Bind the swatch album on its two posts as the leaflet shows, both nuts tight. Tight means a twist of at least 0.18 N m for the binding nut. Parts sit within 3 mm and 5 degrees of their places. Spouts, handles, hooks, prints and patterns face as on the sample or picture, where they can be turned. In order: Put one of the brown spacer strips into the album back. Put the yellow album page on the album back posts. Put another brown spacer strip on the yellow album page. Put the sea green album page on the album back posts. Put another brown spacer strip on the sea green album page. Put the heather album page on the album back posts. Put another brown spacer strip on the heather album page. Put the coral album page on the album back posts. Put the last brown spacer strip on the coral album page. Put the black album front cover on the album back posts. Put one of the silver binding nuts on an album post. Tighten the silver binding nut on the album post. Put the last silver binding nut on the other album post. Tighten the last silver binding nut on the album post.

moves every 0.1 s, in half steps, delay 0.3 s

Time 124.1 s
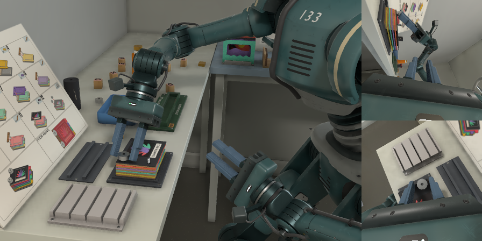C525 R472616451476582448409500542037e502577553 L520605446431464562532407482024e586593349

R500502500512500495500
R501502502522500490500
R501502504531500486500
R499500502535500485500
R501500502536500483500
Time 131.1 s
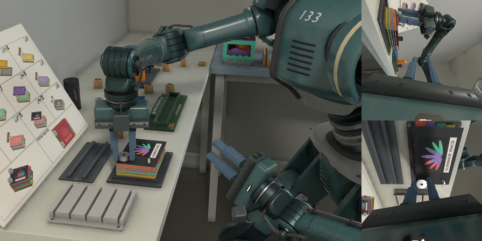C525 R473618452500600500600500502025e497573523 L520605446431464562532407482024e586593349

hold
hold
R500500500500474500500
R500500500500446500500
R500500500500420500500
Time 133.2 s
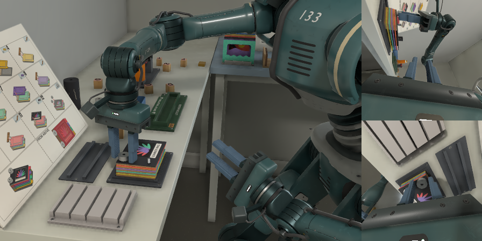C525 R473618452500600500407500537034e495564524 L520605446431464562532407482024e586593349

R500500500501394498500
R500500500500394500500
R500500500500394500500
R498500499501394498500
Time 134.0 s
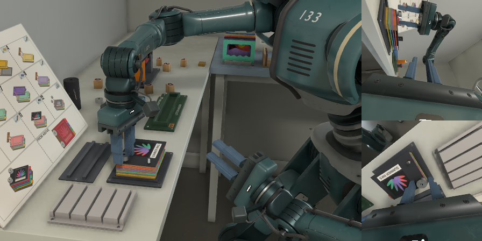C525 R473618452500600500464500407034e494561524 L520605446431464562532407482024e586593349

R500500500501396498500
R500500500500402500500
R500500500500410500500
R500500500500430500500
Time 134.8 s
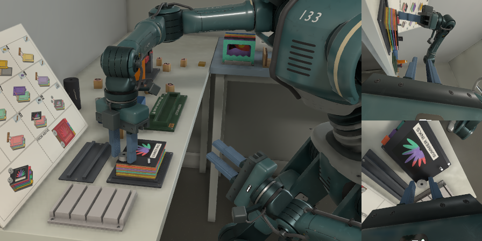C525 R473617452500600500584500446034e494559524 L520605446431464562532407482024e586593349

R500500500500588500500
R500500500500604500500e501510498
R500502500500606500500
R500502500499606502500
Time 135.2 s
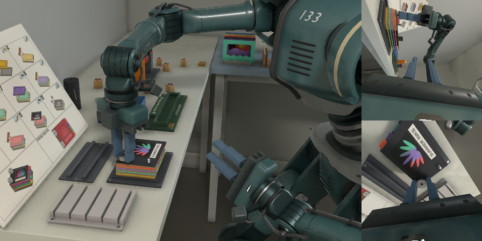C525 R473617452500600500571500430024e494559524 L520605446431464562532407482024e586593349

R500502500499606502500
R500502500500608500500
R500500500500608500500
R500500500499606502500
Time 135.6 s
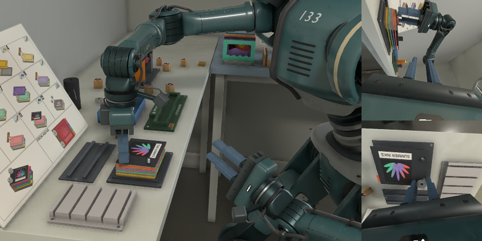C525 R473617452499600500500500400024e494560524 L520605446431464562532407482024e586593348

R502502501499606502500
R500502500499606502500
R500502500499606502500
R500502500499606502500
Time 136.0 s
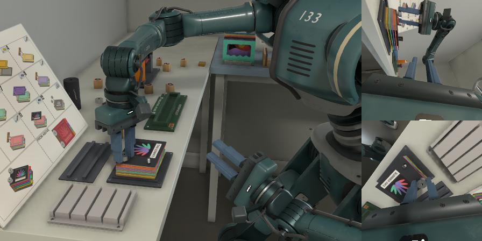C525 R473617452500600500429500430024e494561524 L520605446431464562532407482024e586593348

R500502500499608502500
R500502500499608502500e502516499
R500502500499606502500
R500502500499606502500
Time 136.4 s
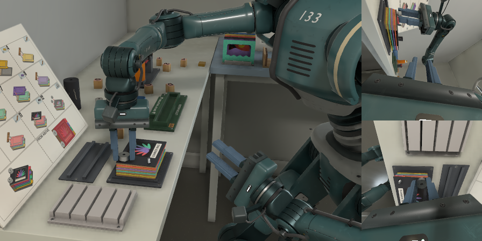C525 R473617452500600500400500501024e494563524 L520605446431464562532407482024e586593348

R501502498499606502500
R501502498499606502500
R501502498499606502500
R500502500499606502500
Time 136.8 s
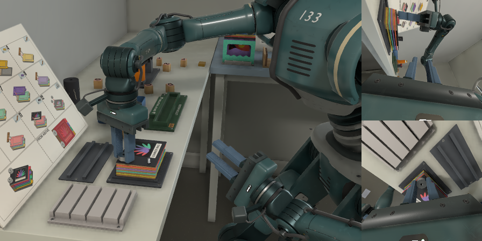C525 R473617452500600500431500572024e495565524 L520605446431464562532407482024e586593348

R500502500499606502500
R501502498499606502500
R501502498500608500500
R501502498500608500500
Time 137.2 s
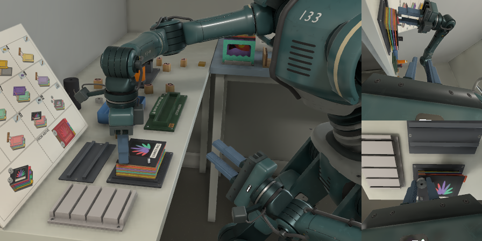C525 R473618452500600500502500600024e495567524 L520605446431464562532407482024e586593348

R501502498499606502500
R500502500499606502500
R501502498499602502500
R501502498500580500500
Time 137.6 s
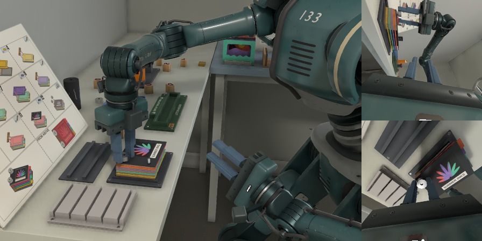C525 R473618452500600500573500568024e496570523 L521605446431464562532407482024e586593348

R501502498500552500510
R501502498499526502500
hold
hold
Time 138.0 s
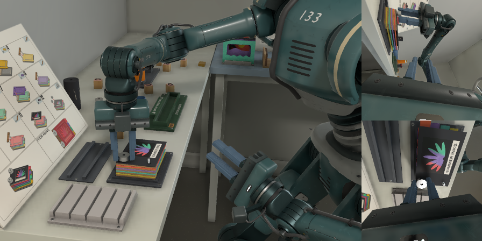C525 R473618452500600500600500510026e496572523 L520605446431464562532407482024e586593348

hold
hold
R499498502500472500500
R499498502501442498500
R500500500501416498500
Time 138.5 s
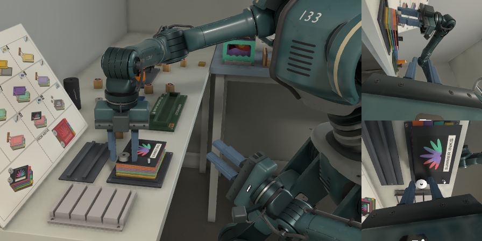C525 R473618452499600500600501503034e497573523 L520605446431464562532407482024e586593348

R501502498501398498500
R500500500500390500500
R500500500500388500500
R500500500501388498500
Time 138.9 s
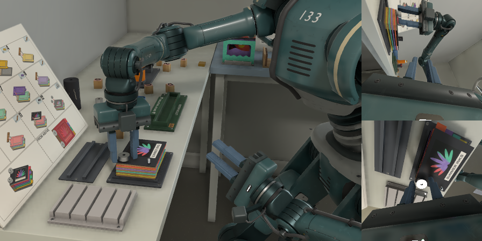C525 R473618452500600500588500548034e496571523 L520605446431464562532407482024e586593348

R500500500501388498500
R500498500500388500500
R500500500500388500500
R500500500501388498500
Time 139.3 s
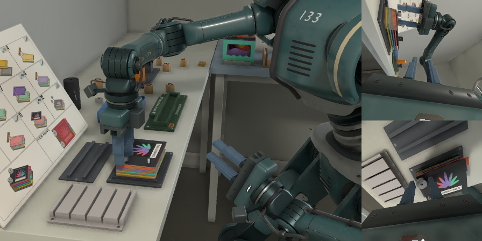C525 R473618452500600500524500597034e495568523 L520605446431464562532407482024e586593348

R500500500501388498500
R500500500500388500500
R500500500500388500500
R499500502501388498500
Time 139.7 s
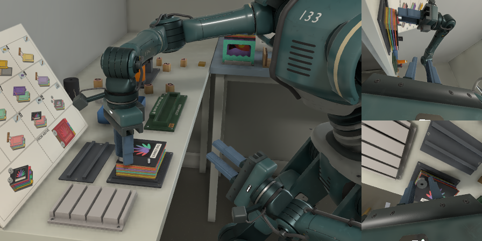C525 R473618452500600500444500583034e495566524 L520605446431464562532407482024e586593348

R499500502501388498500
R500500500501388498500
R500500500501388498500
R500500500500388500500
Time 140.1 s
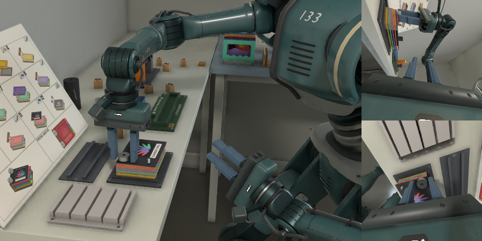C525 R473618452500600500401500514034e494563524 L520605446431464562532407482024e586593348

R499500502500388500500
R500500500501388498500
R500500500501388498500
R500500500500388500500
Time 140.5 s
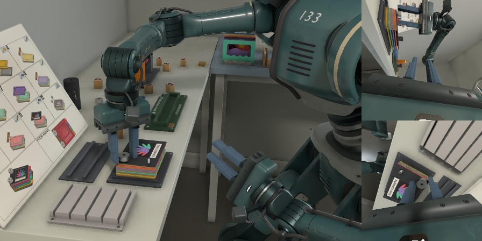C525 R473618452499600500423500436034e494562524 L520605446431464562532407482024e586593348

R500498500500390500500
R500498500501396498500
R498500499501406498500
R498500499500426500500
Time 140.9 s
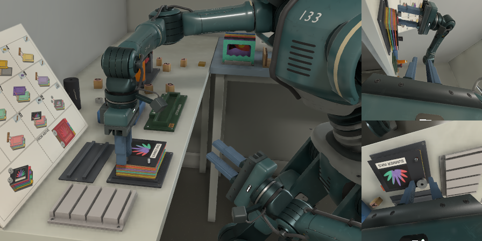C525 R473618452499600500495500400034e494560524 L520605446431464562532407482024e586593348

R500500500500450500488
R500500500500482500500
R500500500500512500500
R500500500500554500500
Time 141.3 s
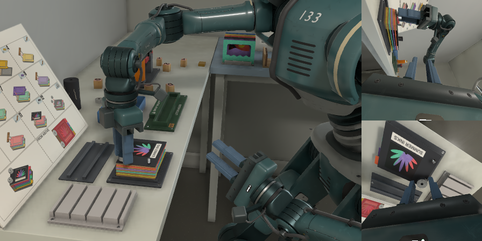C525 R473618452500600500554500416032e494559524 L520605446431464562532407482024e586593348

R500500500500588500500
R500500500499604502500
R500500500499608502500e501510502
R500502500500608500500
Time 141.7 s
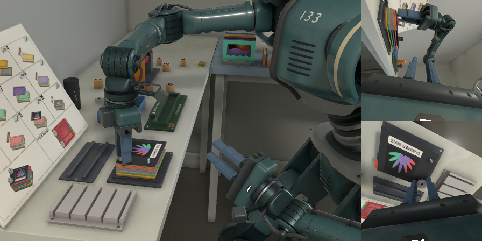C525 R473618452500600500535500406024e494559524 L520605446431464562532407482024e586593348

R500502500500608500500
R502502501499608502500
R502502501499608502500
R500502500499608502500
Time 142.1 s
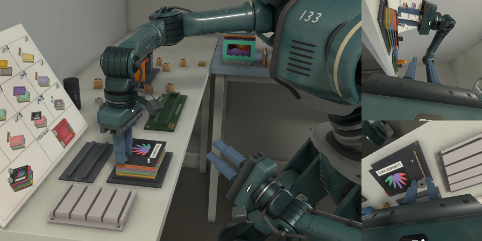C525 R473618452500600500458500409024e494561524 L520605446431464562532407482024e586593348

R500502500499608502500
R500502500499606502500
R500502500499606502500
R500502500499608502500
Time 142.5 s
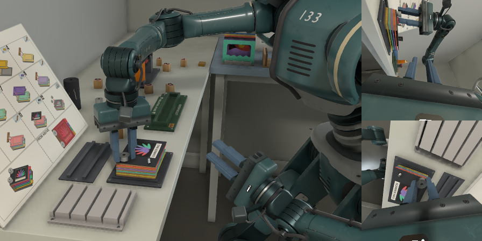C525 R473618452500600500405500468024e494562524 L520605446431464562532407482024e586593348

R500502500499608502500
R500502500499608502500
R501502498499608502500
R501502498499608502500e503516497
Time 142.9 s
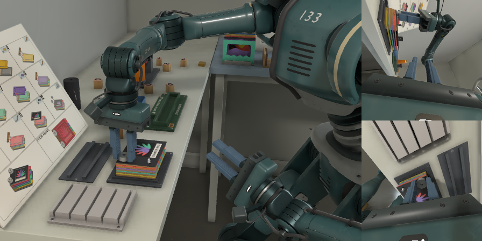C525 R473618452500600500411500545024e494564524 L520605446431464562532407482024e586593348

R500502500499608502500
R500502500499606502500
R500502500500606500500
R500502500500608500500
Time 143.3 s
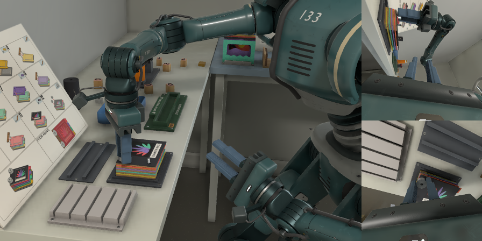C525 R473618452500600500470500595024e495566524 L520605446431464562532407482024e586593349

R500502500499608502500
R501502498499608502500
R501502498500608500500
R501502498500608500500
